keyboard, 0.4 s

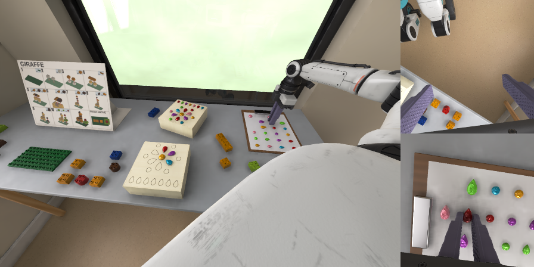R 366 448 525, 0 100 1, -11 1 -99, 17. L -397 168 -38, 0 100 0, -80 0 -61, 128. Base. Head -37 46. Camera 467, 0 72 70, 100 0 0

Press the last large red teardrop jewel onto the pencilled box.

R> r8 x17
